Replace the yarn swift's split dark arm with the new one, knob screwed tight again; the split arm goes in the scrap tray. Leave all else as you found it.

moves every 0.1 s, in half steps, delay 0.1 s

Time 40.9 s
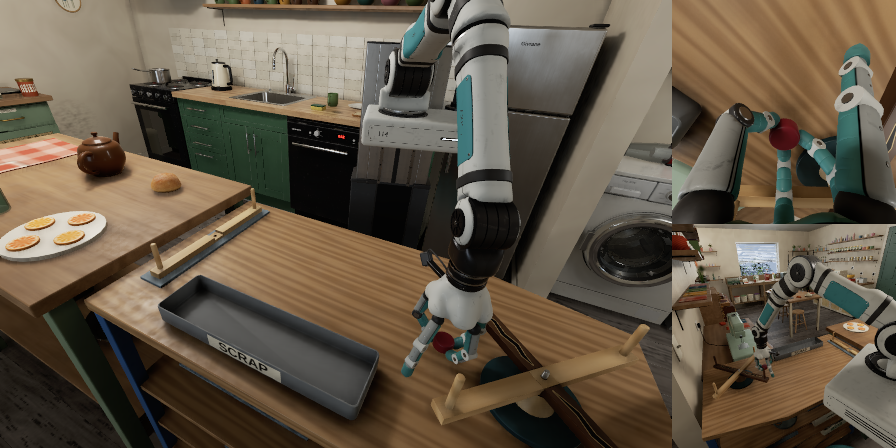C531 R554619340500600500580500441028t500478645i598468641m513518645r487518646l411471645e553482409

R499520502t500504498i501500500m497497498r503497498
R499512502t500499500m500501500r499500500
hold
Rm500501500r500501500
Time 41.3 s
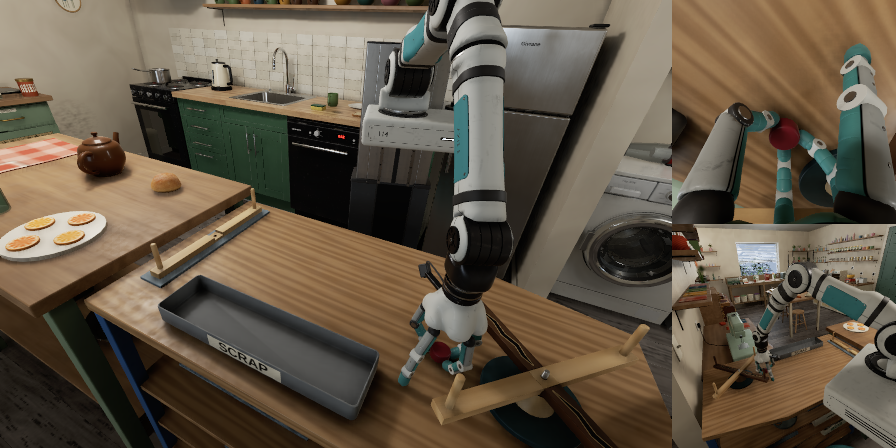C531 R554625340500600500580500440031t500476645i598468641m514519646r486519646l411471645e553486407

R499498502500502500500t500500499i499500501m501501500r500501500
Rt500497500m502503500r498503500
Rt500492500i505498496m505507500r495506500l491497495
Rt500492501i507498494l485495491
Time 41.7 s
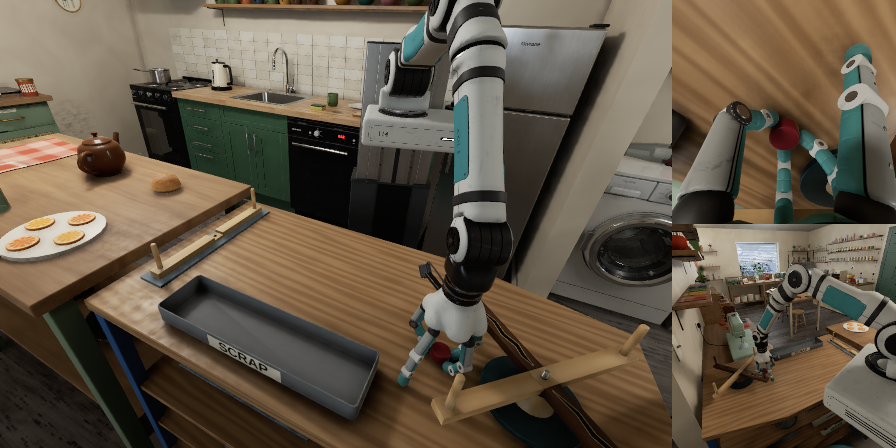C531 R554625340500600500579500439036t500474645i598468641m516521646r485521646l411471645e553486407

Rm503504501l484495490
R499490502t500498501i510497492m501502501l486496490
R499478502t500500501i510497492m500500501r501499501l489497491
R499456502496502499500t500501500i507498494m499499500r501499500l493498494
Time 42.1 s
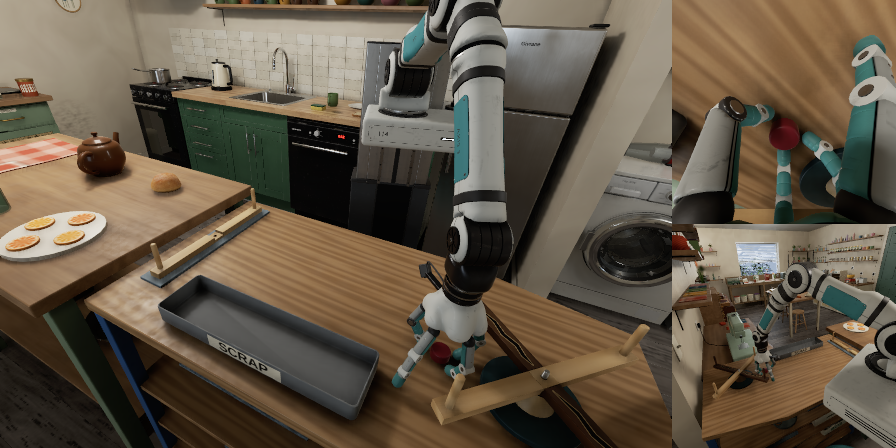C531 R554625340500600500579500439049t500467646i605466635m519526646r481526646l394466635e553485408

R499436502494506499500t500510496i499500500m494492497r505493497l499500500
R499416502491514498500t500501500i501500499m499499500r500499500l498499499
R499404504487520497500t500507498i499500501m496495498r504495498l502500502
R497396505485524495500t500497502i503499498m501502501r499502501l499500499
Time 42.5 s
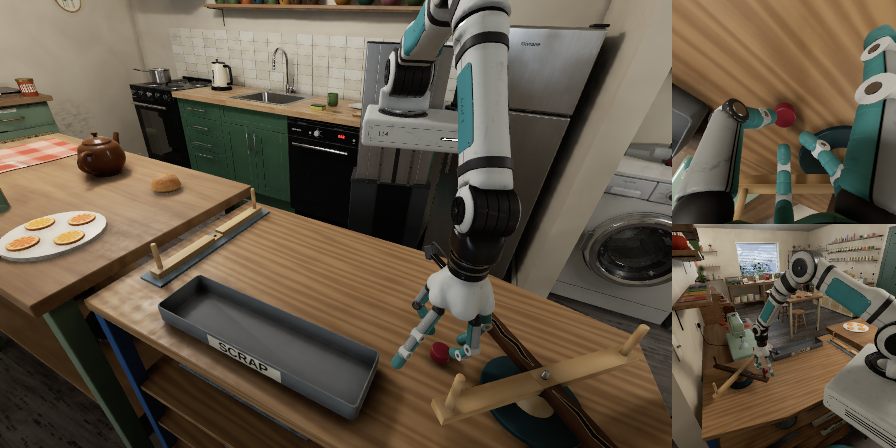C531 R554612340501600496576497435039t500473645i610464631m516522645r484522645l388464630e552475413

R499394502484524493500m501502501r499502501l499500499
R505400497484526493500
R516414490482526494500
R538442477482524492500
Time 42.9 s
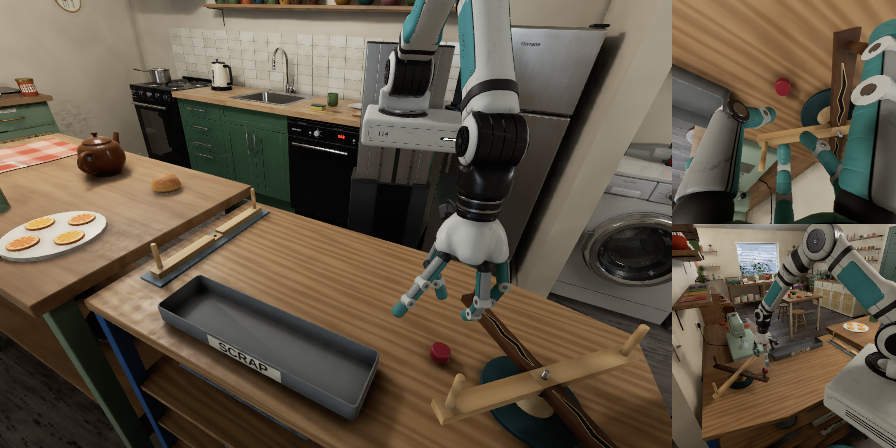C531 R554589340503599483562485423042t500471646i613463629m517524646r483524646l389464631e552459426

R555472462483524490500
R562508457483526490500
R558536458483524490500
R548556468485522489500
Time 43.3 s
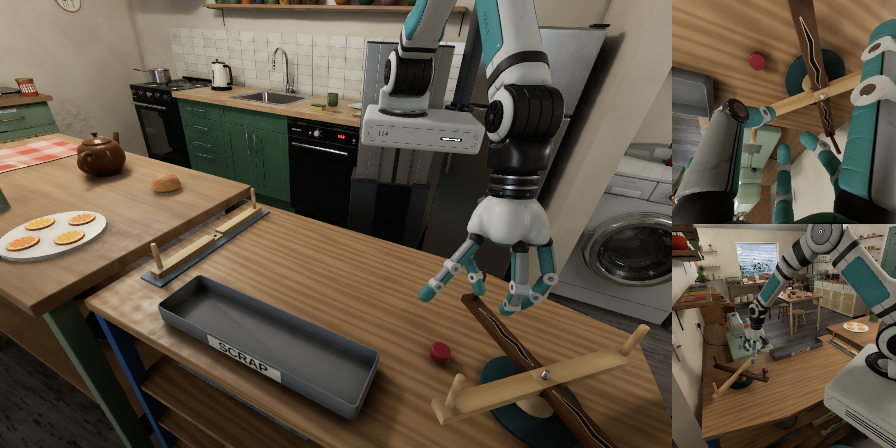C531 R565582332505595469544471415043t500470646i613463629m517524647r483524646l389464631e556457428

R534564478485520489500
R522552487488514493500
R511532493493508496500
R504514499
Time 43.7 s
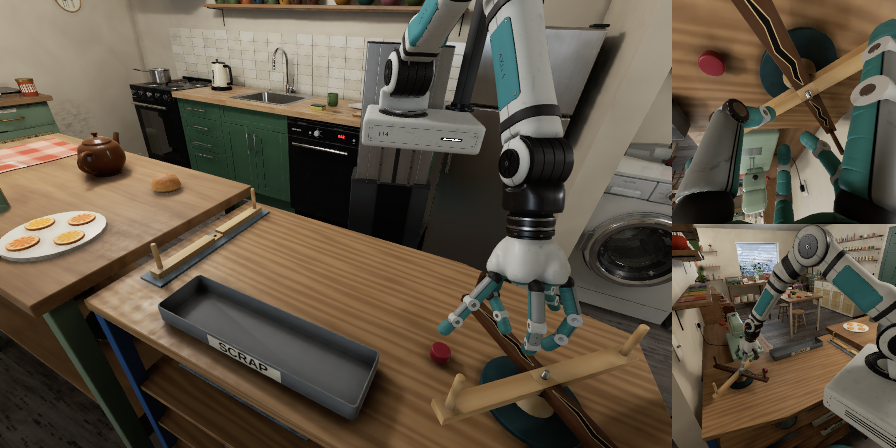C531 R574595325506591460529460413043t500470646i613463629m517524647r483524646l389464631e561464422

R500504502498500499500
hold
hold
hold
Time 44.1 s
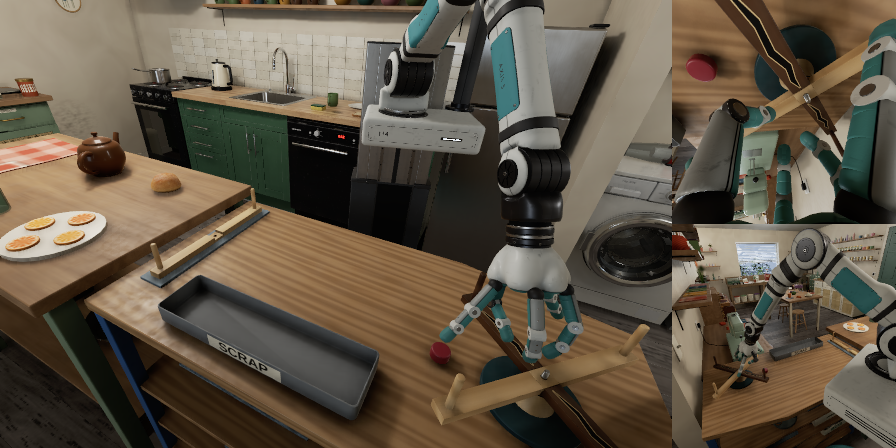C531 R575597325506590458527458414043t500470646i613463629m517524647r483524646l389464631e561466420

R498502499504500501500
R499506496511500502500
R500512490519500502500
R502518481525502502500
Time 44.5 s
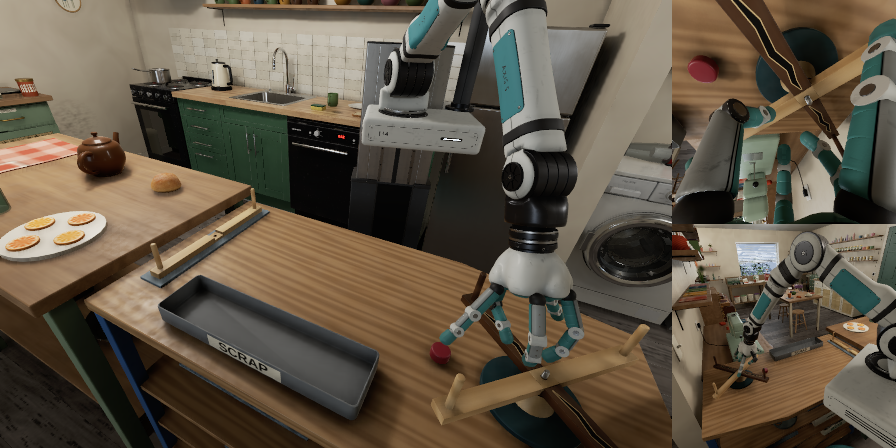C531 R575598324506593463528463411043t500470646i613463629m517524647r483524646l389464631e561467419

R501524477532502505500
R501526477534500506500
R501528477532500505500
R502530481528502504500
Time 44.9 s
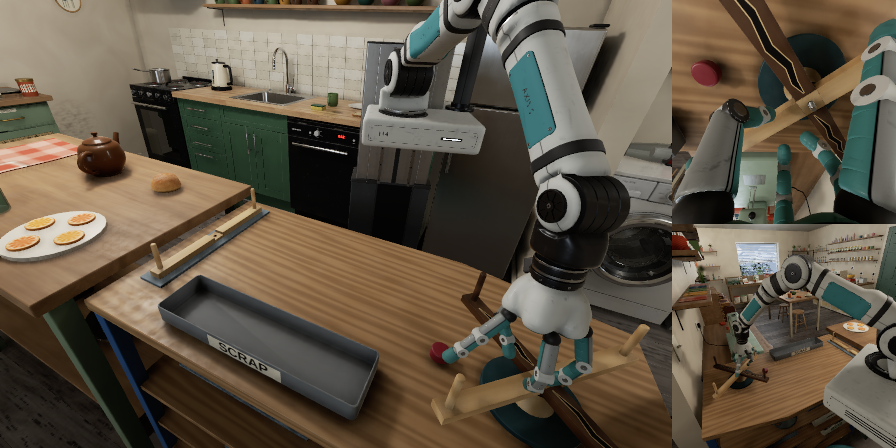C531 R576605318501599489528489405043t500470646i613463629m517524647r483524646l389464631e563485409

R500532490519502502500
R499530496513500501500t500501500m499499500r501499500
R498522499t500505500m497496500r503496500
R500514500t500508500m495493500r505494500
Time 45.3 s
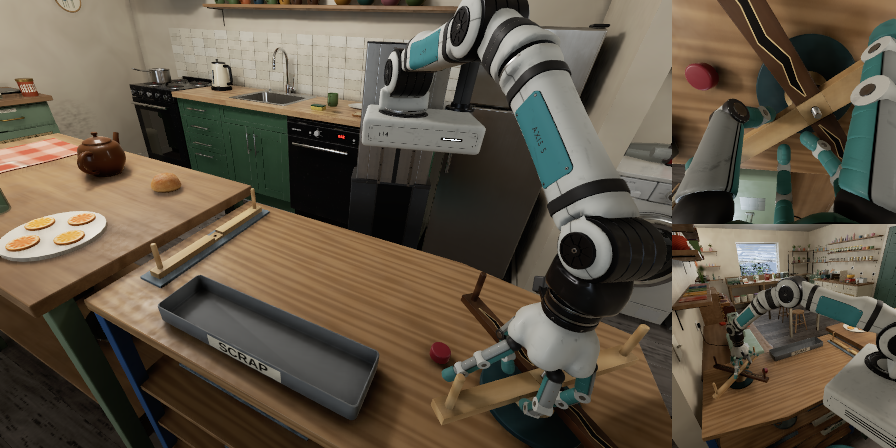C531 R576612317500600501528501404041t500472646i613463629m517523647r483523646l389464631e564498404

Rt500510500m494491500r506492500
R499500502t500502499m499498499r501499499
Rt500510493i498501502m495493494r505492494l501500500
Rt500522485i495502504m489485488r510484488l503501503
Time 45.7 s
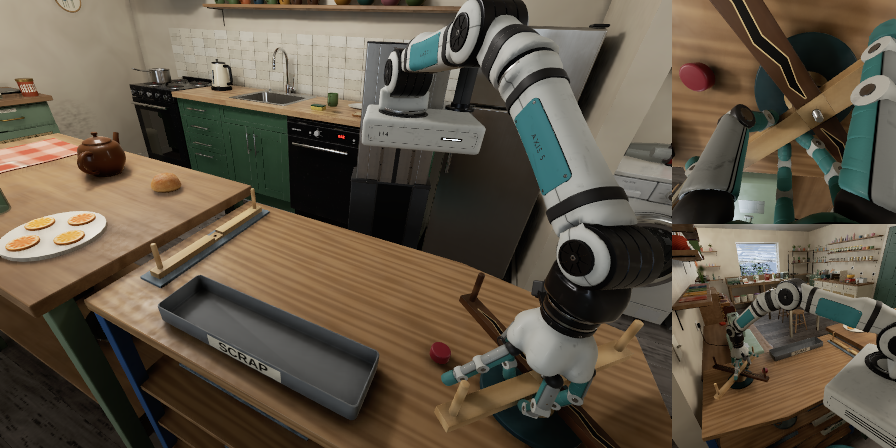C531 R576613317500600500528500404030t500476646i613463629m513518646r487519646l390464632e564498404

Rt500528481i493502506m486480485r513479485l505502504
Rt500526482i494502505m489481487r510480487l505502504
Rt500527482i494502505m491480488r508480488l505502504
Ri494502505m493480489r507480489l506502504
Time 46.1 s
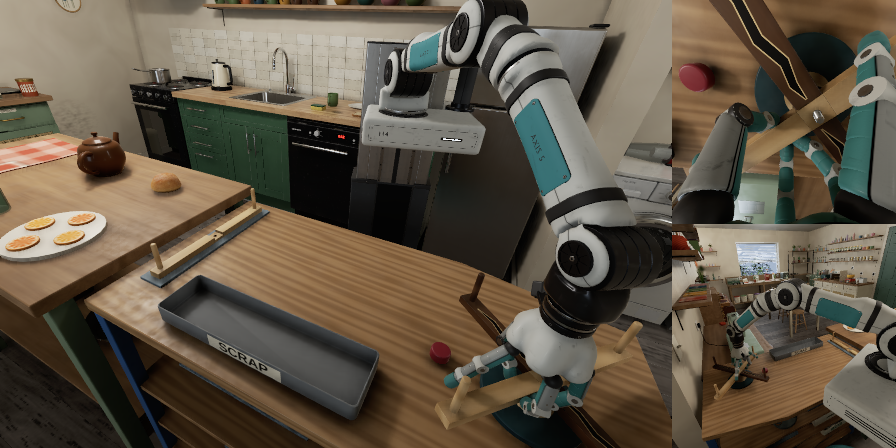C531 R576613317500600500528500404025t500478645i605466636m509517644r491518644l396467637e564498404

Ri494502504r506479489l506502504
Ri494502504m493480488l505501503
R499494502r505479488l506501503
R499492502501500496500i495502503m494479488r505478488l505501503
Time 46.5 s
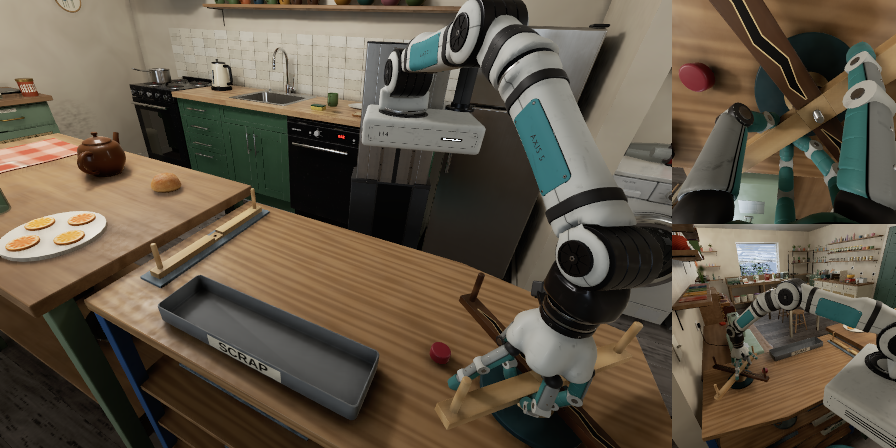C531 R576613317500600500528500404025t500478645i598468641m509517644r491518644l403468641e564498404

R499484502503500493500l505502503
R499472502502500491500i496501502r504478488l504502502
R499460502i496501502m495478487l503501501
R497452503501500496500
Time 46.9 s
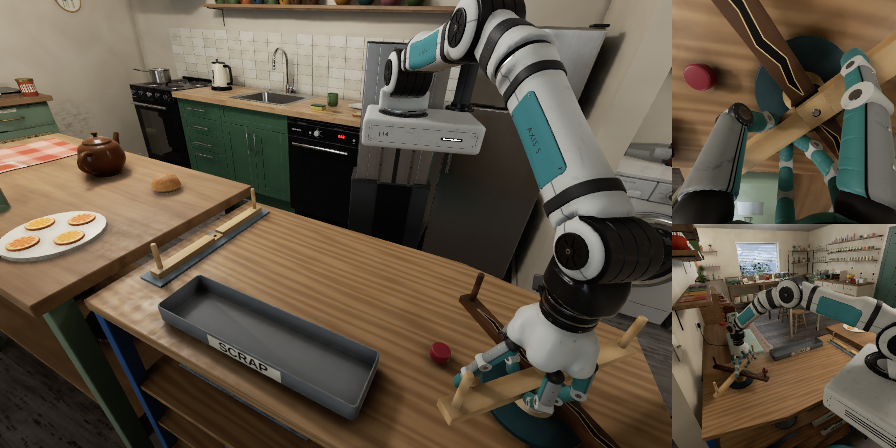C531 R576609317504600502528500404025t500478645i594470643m509517644r491518644l408470644e562497404

R499456502i497501501m496478488r503478488l502501501
R499468502
R499480502i497501501m497478488
hold
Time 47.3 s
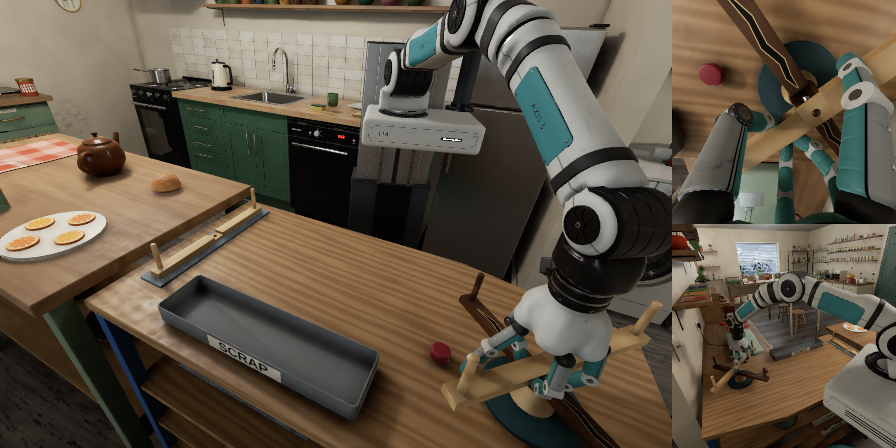C531 R576601317505600502528500404025t500478645i590471644m509517644r491518644l410471645e562491406

Rr502478489l501500500
hold
Rm498478488r501478489
R500494508500502500500
R500488516500506500500
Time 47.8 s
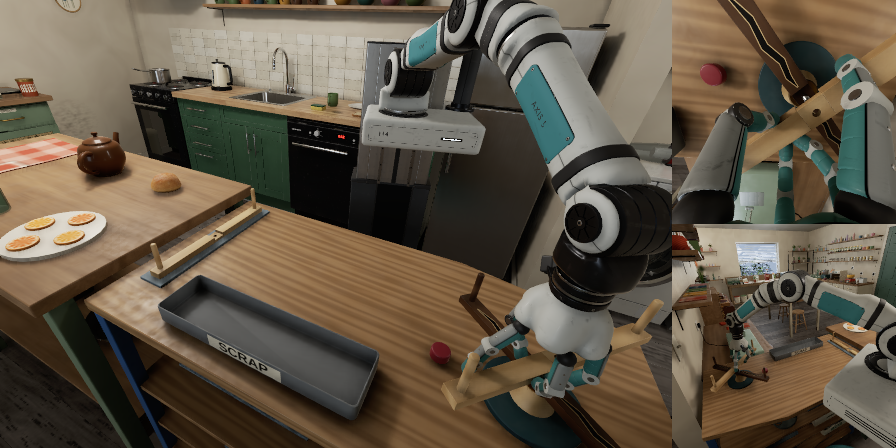C531 R576601317505600502528500404025t500478645i589471645m509517644r491517644l411471645e562491406

R502476534500510500500m499478489r500478490
R507462554500514500500
R509454572500520500500
R510454584500524502500m500478489r499477490
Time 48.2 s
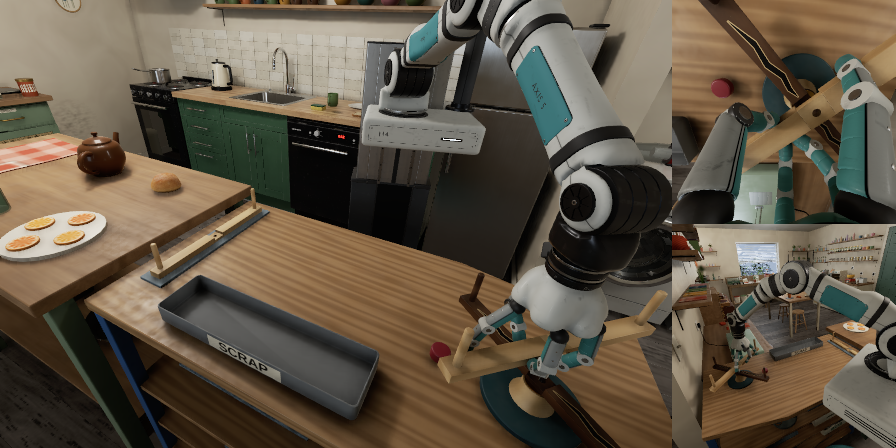C531 R577596325505600501519500402025t500478645i589471645m509517644r490517644l411471645e562477413

R511460590502526501500
R512472594502526501500m501477489r499477489
R510484596500524502500
R511492600500524502500
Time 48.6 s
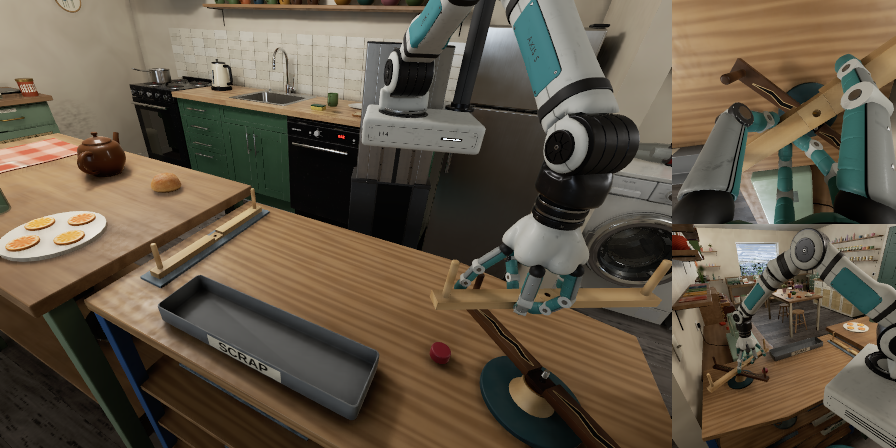C531 R579589343504600501501501400025t500478645i589471645m509517644r490517644l411471645e563464422

R512496602502526501500m502478489r498477489
R513498600502526501500
R511508592500526502500
R509524582500526502500t500528481m503478490r497477490
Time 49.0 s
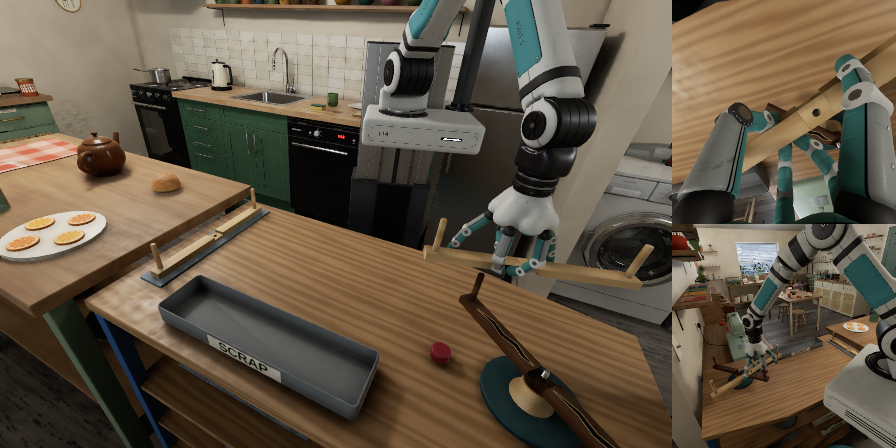C531 R582589367502600500479501402025t500477645i589471645m510516644r490517644l411471645e565451436

R505546567502524500500
R505568548500524500500
R504582534500526502500
R503588528500524502500m504478490r496478490
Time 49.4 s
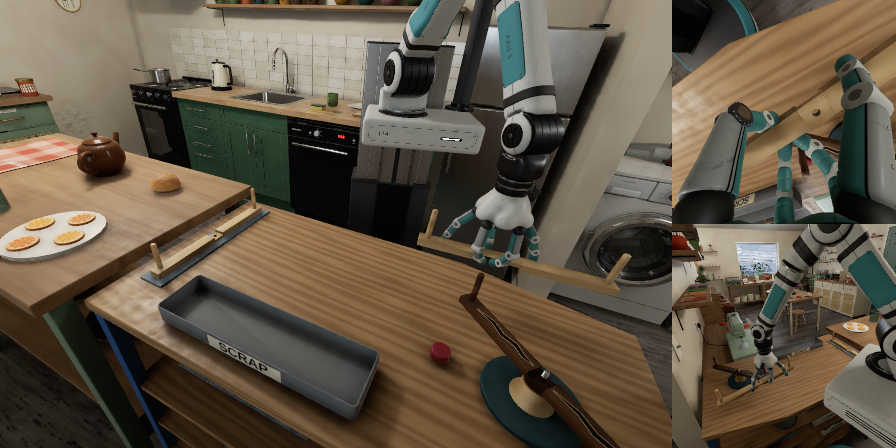C531 R584599379501600500463500407025t500477645i589471645m510516644r490517644l411471645e567453435

R502584524500520500500
R501572520500516500500
R499558515498510500500
R498544509498506499500m505478490r495478491
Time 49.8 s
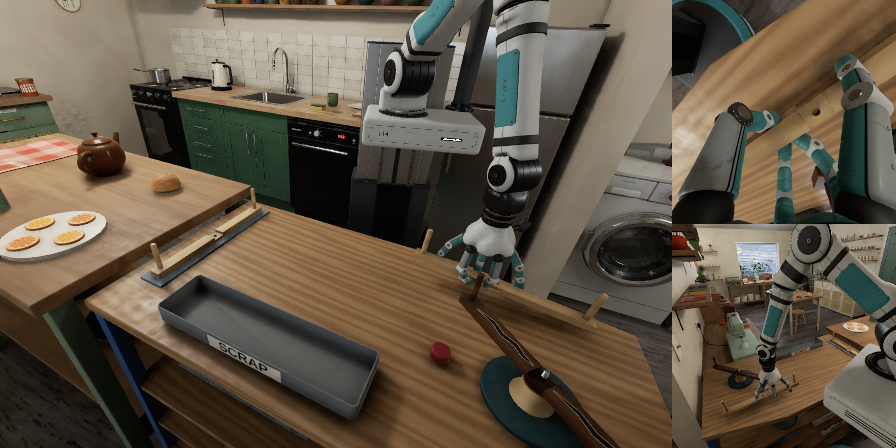C531 R585619384499600501448500415025t500477645i589471645m511516644r489516644l411471645e572465424

R499530502t500516492m501489496r498489496
R498516500t500501500m499500500r501500500
R499506502t500499500m500501500r500500499
Rm501500500r499500500
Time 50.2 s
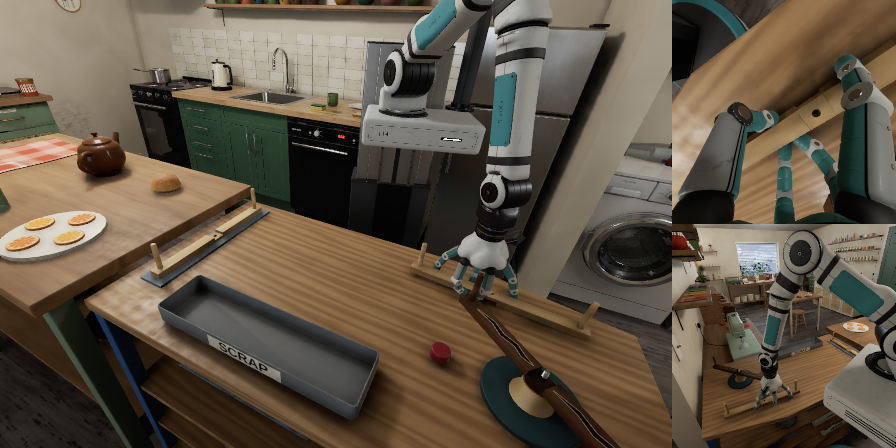C531 R585626385500600500446500416027t500476646i589471645m510517645r489517645l411471645e573468421

Rt500500499m502500499r499500499
Rt500499500i502500499m502501500r498501500l498499499
Rt500498499m503502500r497502500
Rt500498499m503502500r497502500
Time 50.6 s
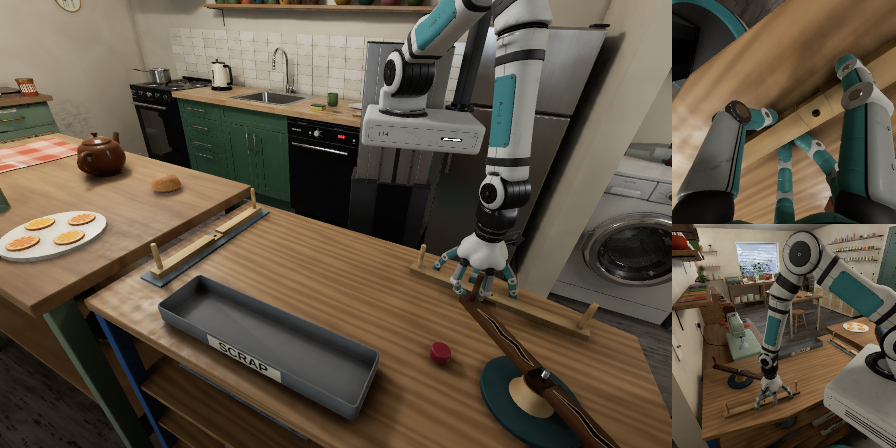C531 R585626385500600500446500416032t500473646i590471644m512519645r488519644l410471645e573468421

Rm502501500r499501500
R498494500t500499501i510496494m503503501r498503501l490497494
R498488500i516494490m503503502r497503502l487496492
R498474500498502500500t500499502i514495491m503504502r497503502l483495489
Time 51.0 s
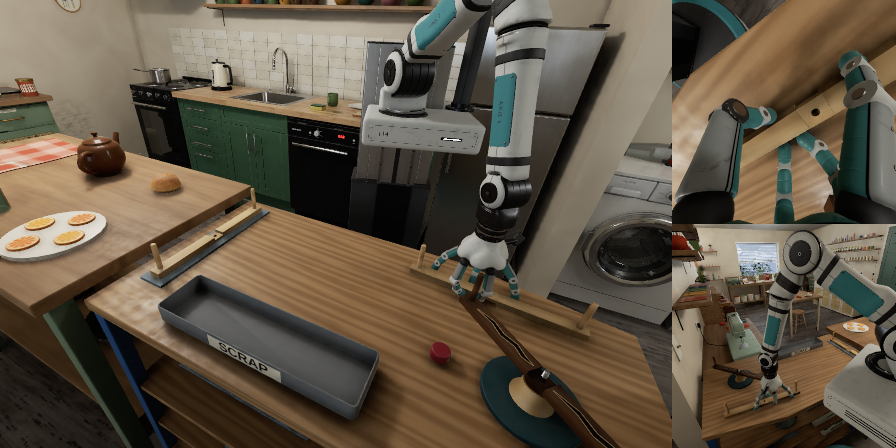C531 R585625385500600500446500416037t500472645i595469642m515521645r486521645l405469642e573468421

R498454499498504500500t500499501i510497493l487496491
R498436490494510499500i508498494l490497493
R496426482489518496500t500499500i506498495r499501500
R494418475486524495500
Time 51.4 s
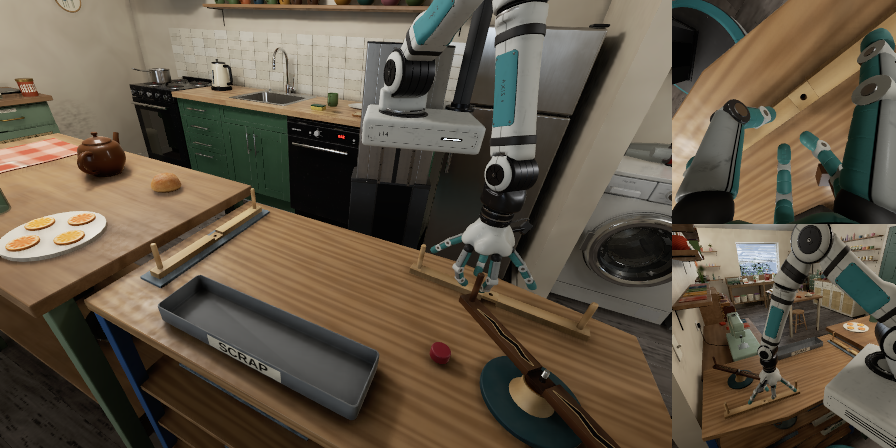C531 R584614383500600496441497419042t500471647i610465632m517524647r483523646l389464631e571461427

R495414470485528495500i502499498l499499499
R496418466484530493500
R495424462484530492500
R492438450484530492500
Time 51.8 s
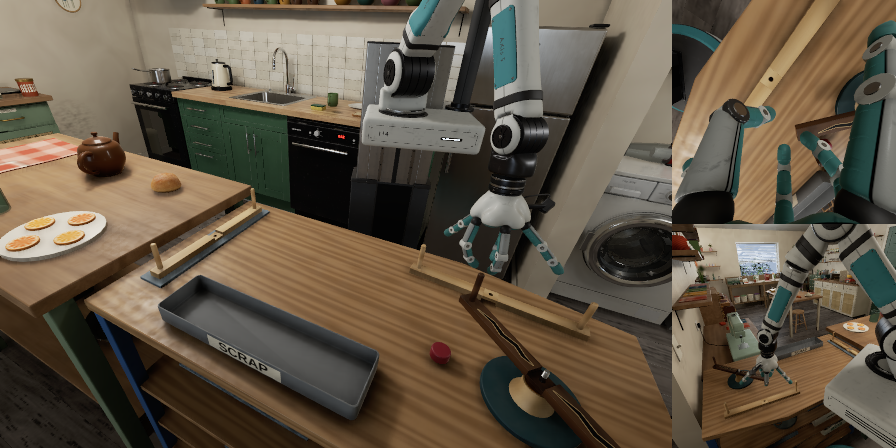C531 R584594374503598482423491437043t500470647i612463629m517524647r483524646l387463629e565449441

R491458436484530492500
R491472426485530489500
R489480420485530487500
R489480420483528488500
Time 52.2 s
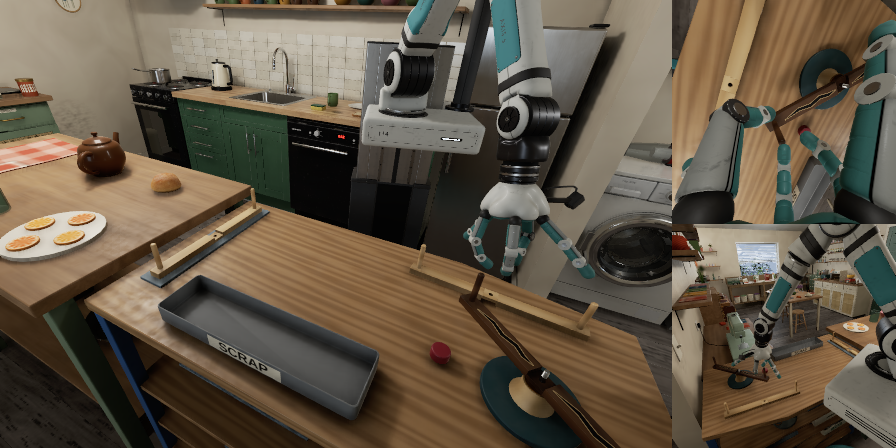C531 R583588360506596472411492455043t500470647i612463629m517524647r483524646l387463629e564448441

R489474429485524489500
R493474446488520491500
R494480466492514494500
R496488482495506497500
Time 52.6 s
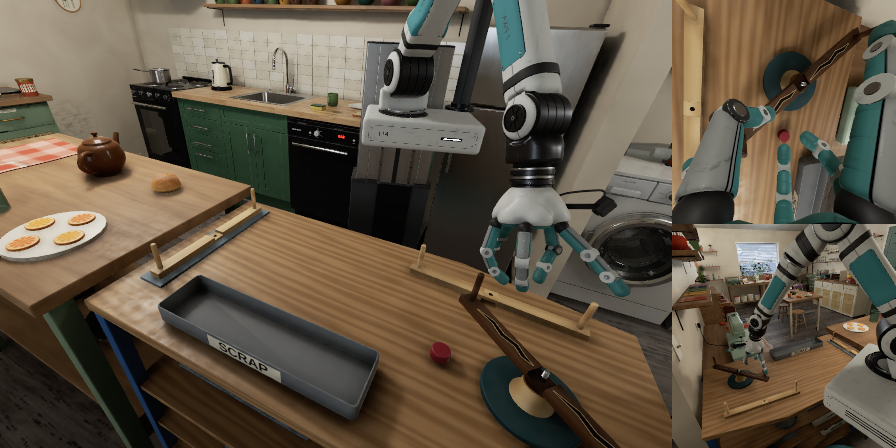C531 R581583345507592462404496472044t500470647i612463629m517524647r483524646l387463629e562450437

R496494493498502499500
hold
hold
R499498504
hold
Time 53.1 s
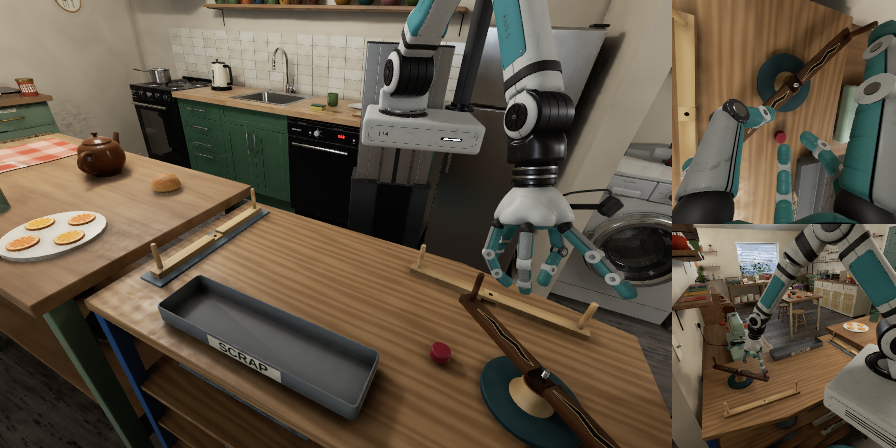C531 R581582343507592460404496474044t500470647i612463629m517524647r483524646l387463629e562451437

hold
R500506498504500499500
R500518492509498502500
R502536481517498504500
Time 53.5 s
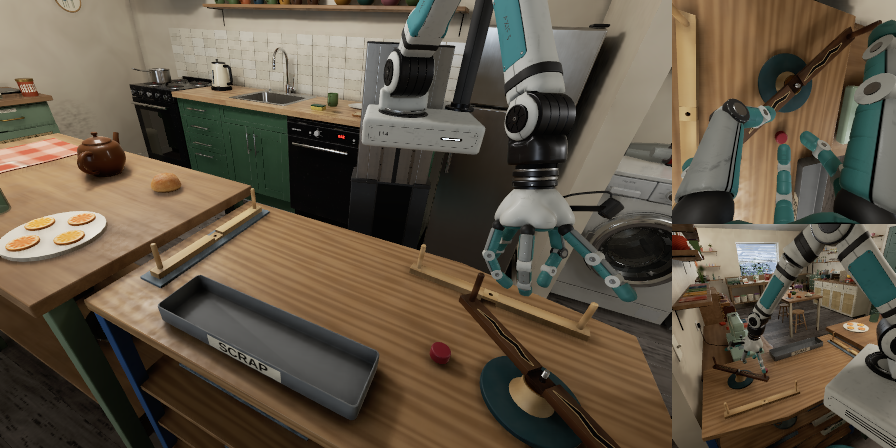C531 R581583343507592463404497473044t500470647i612463629m517524647r483524646l387463629e562451436

R504550472524498505500
R504562466528498506500
R504568464532498507500
R502568467530498505500
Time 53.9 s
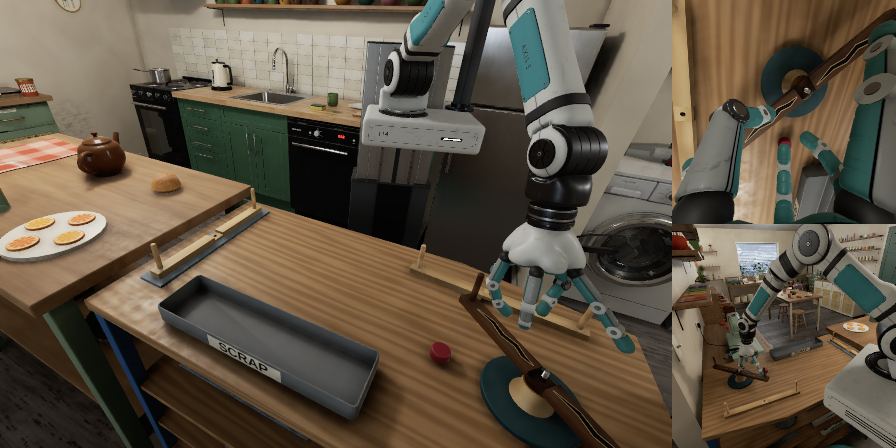C531 R582598335503599485404498471044t500470647i612463629m517524647r483524646l387463629e565468420

R502564473526498504500
R502554483517498504500
R502544489511498502500t500502500m499499500r500499500
R499528496t500506500m497496500r503496500
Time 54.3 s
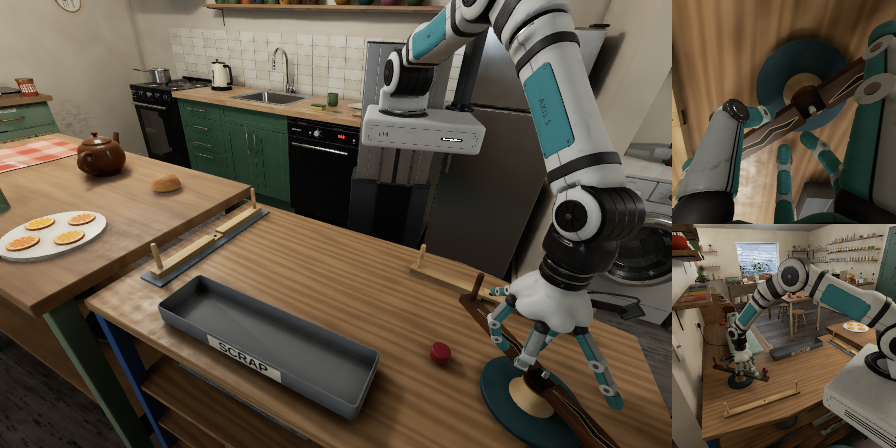C531 R583611331500600500405500469043t500470647i612463629m517524647r483524646l387463629e567485410

R498514500t500509500m495493500r505494500
R499504502t500510500m494491500r506492500
Rt500503500m497495500
Rt500506497m497495497r502496498
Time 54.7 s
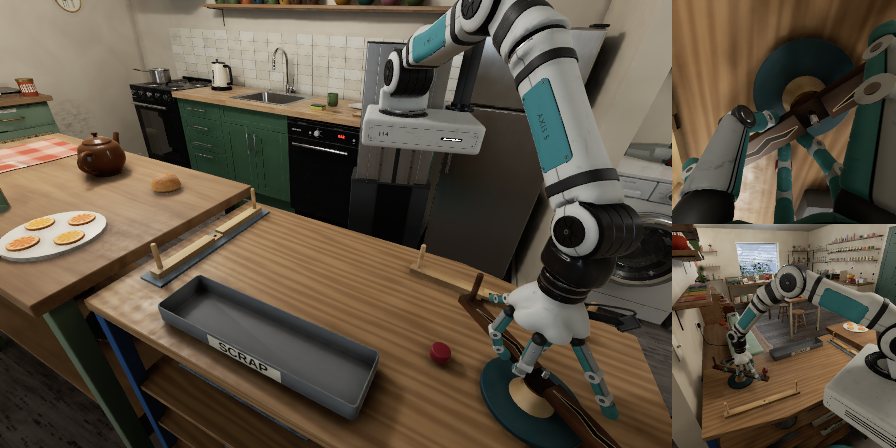C531 R583613330500600500405500469031t500477648i612463629m513519648r487520647l387463629e567486409

Rt500519489i496502504m492487491r508488492l503501503
Rt500529480i494502505m487479484r513481485l506502505
Rt500531478i494502505m486477483r513478484l507503506
Ri494502505m488476484l506502505
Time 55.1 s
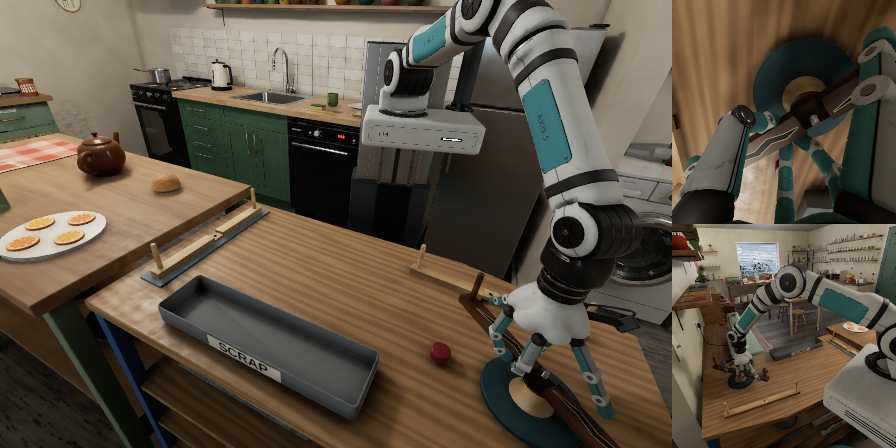C531 R583613330500600500405500469026t500479646i608465633m510519645r491519645l391464633e567486409

Rt500529480i494502505m490476485r508477486l506502505
Ri494502504m491475485l506502505
Ri494502504m492475485l506502504
R499496502i493502504r507476486l503501502
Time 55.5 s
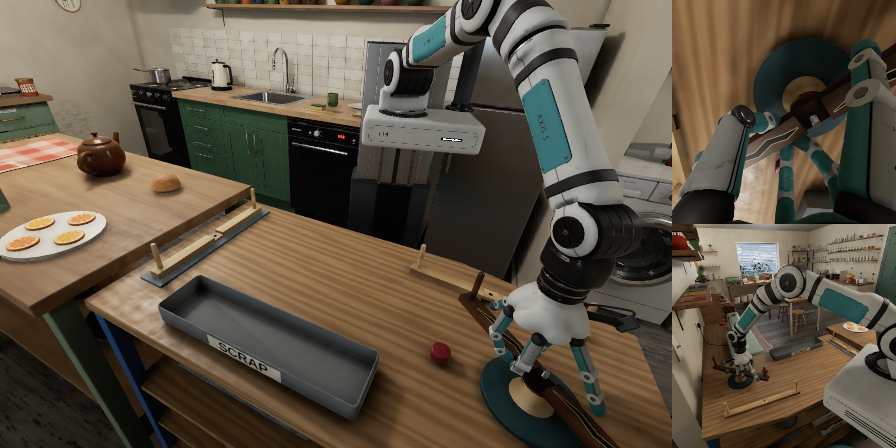C531 R583613331500600500405500469025t500479646i600468639m509518645r491519645l399467639e567486409

R499494502498500499500i493502504l502501501
R499488502494500499500i493502504m493474485r506476486l504501502
R497476503493500497500i493502503
R499464502493500497500i495502503m494474485r505476487l505501503
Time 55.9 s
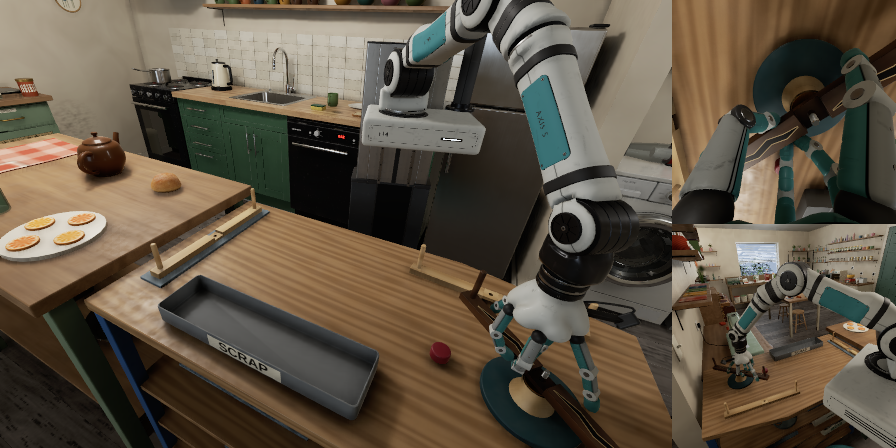C531 R583612330501600498405500469025t500479646i593470643m509518645r491518645l403468641e567485409

R499454502494500499500l505502502
R499450502
R499460502
R499474502m495474485r504476487l503501501
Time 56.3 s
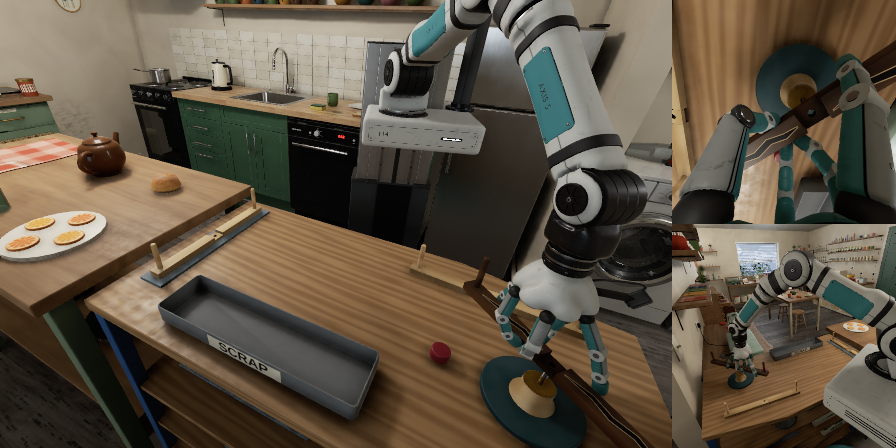C531 R583603330501600494405499469025t500479646i590471645m509518645r491518645l409470644e566478413

R499486502
R499494502500500498500m496474485r503476487
hold
Rm497474486r502476488
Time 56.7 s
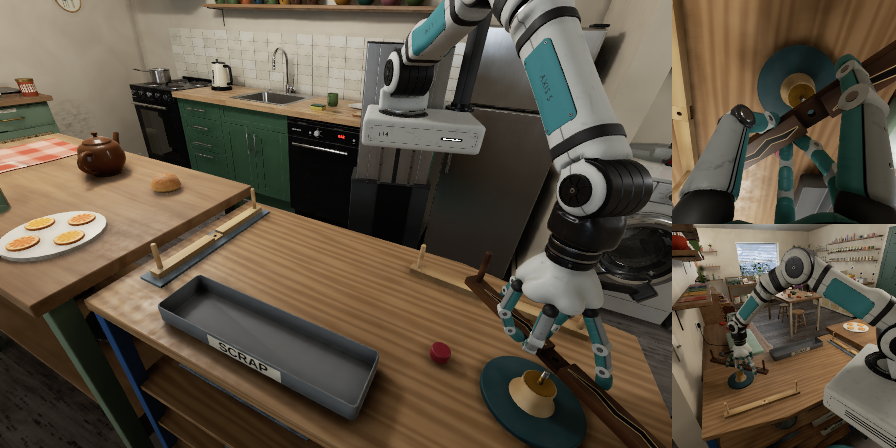C531 R583601331502600495405500469025t500479646i589471645m509518645r491518645l411471645e566476414

R496496501
R486496503498498500500
R471498507498496500500t500531479m498474486r501476488
R447500510499492502500
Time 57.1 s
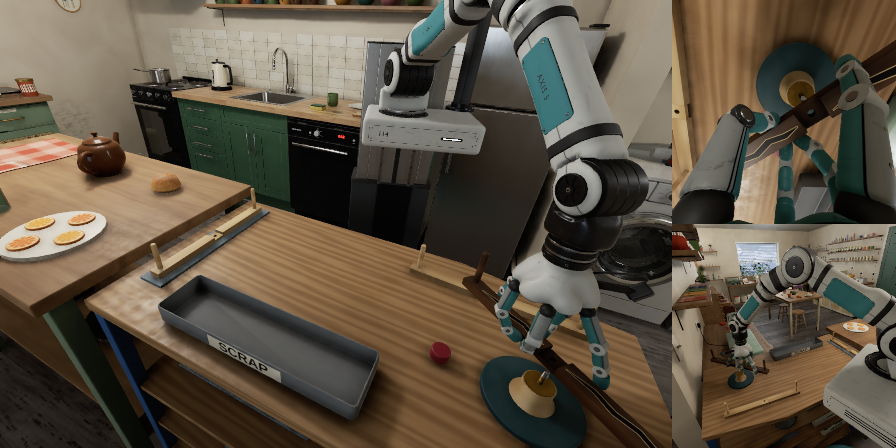C531 R581601331502600494405500468025t500478646i589471645m510518645r491518645l411471645e566476414

R423500514499486502500
R410502517497482503500m499474486r500475488
R400502520497482503500
R397502518497482505500r499475489
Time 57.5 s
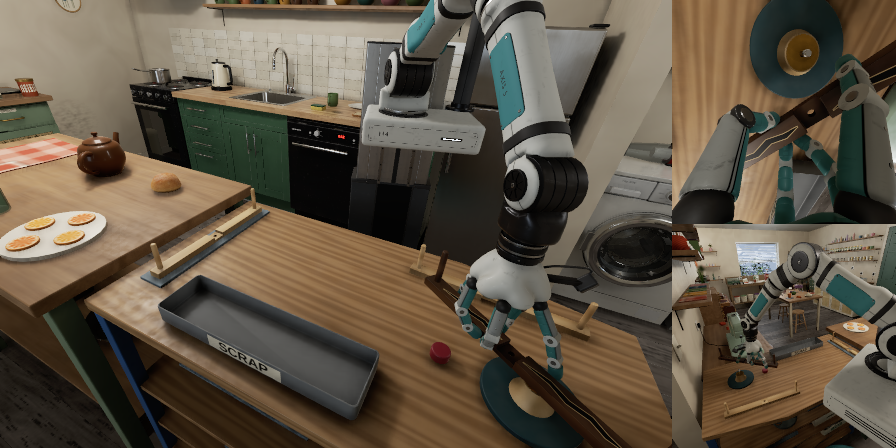C531 R564602333500600492409497458025t500478646i589471645m510517645r490517645l411471645e559473415

R397502518497482505500m500473487
R399502518497482505500
R397502518497482505500m501473487r498475489
R397502518497480505500
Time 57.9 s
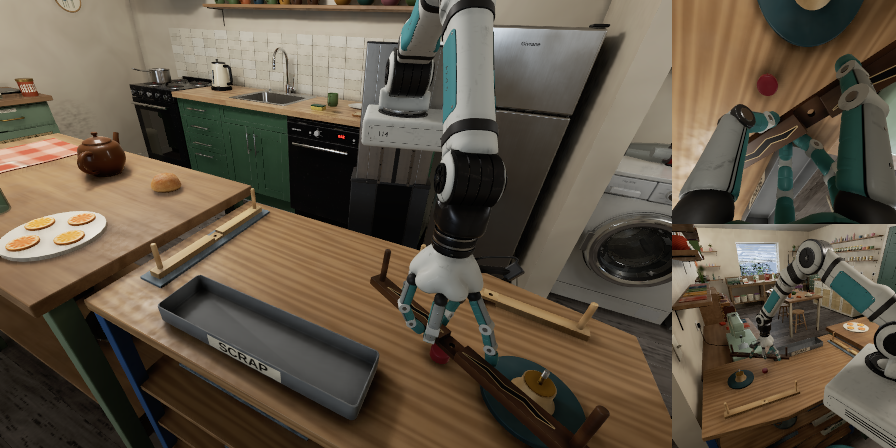C531 R538603337498599490417493444025t500478646i589471645m510517646r490517645l411471645e546470417

R397502518497480505500
R397502518497482507500r497476488
R397504518497482507500
R399504518499482504500m502473487r496475489
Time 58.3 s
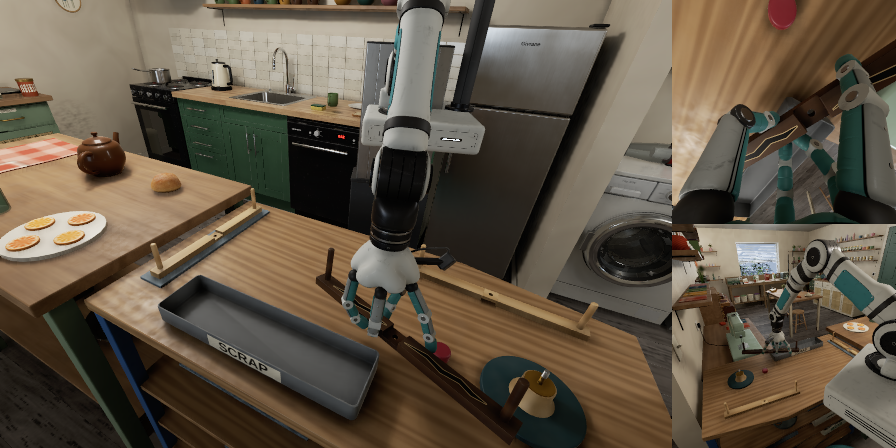C531 R518604339496599488426489434025t500478646i589471645m510517646r490517645l411471645e538470418

R397502518499482504500
R397502518497482507500
R399502518497482507500
R399502518497482505500t500532478m504473487r495476489
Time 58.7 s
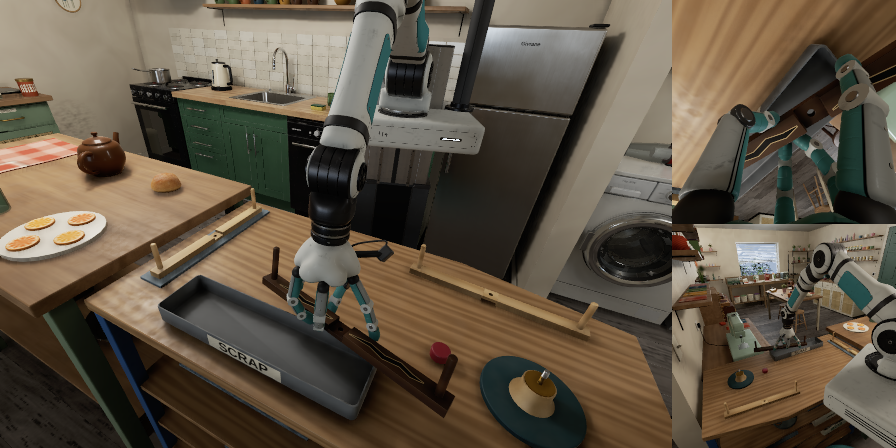C531 R493605343494599486438485423025t500478646i589471645m510517646r490517645l411471645e524472420

R399502518497482505500
R399502518499482506500
R403504517499482506500m504473487r494476489
R417506515499484504500
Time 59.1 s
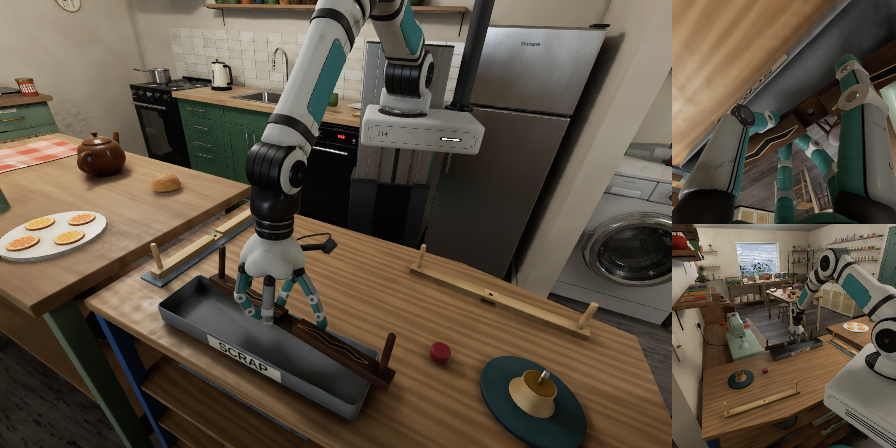C531 R471606346492598484450482415025t500478646i589471645m511517646r490517645l411471645e513477422

R435508513499488504500m505473488r493476490
R461508509499494504500
R484504504499498502500
R497500503
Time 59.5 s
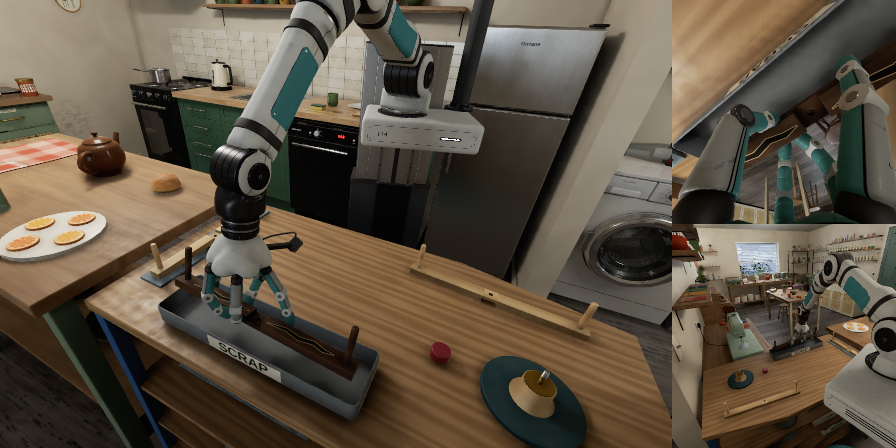C531 R461609348491598483456481412026t500478646i589471645m511517646r489517645l411471645e509480423

R499498502t500532477m505473487r492476490
hold
hold
hold
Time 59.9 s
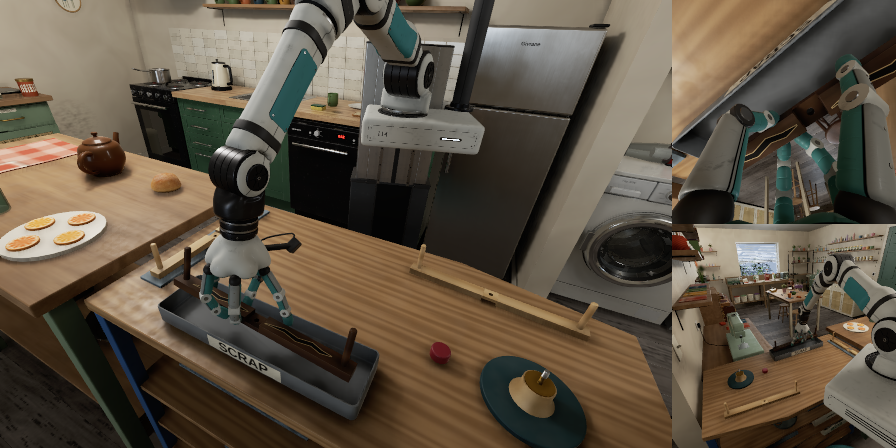C531 R460609348491598483456481412026t500477647i589471645m512516646r488516645l411471645e508480423

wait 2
R504496501
hold
R502498501
hold
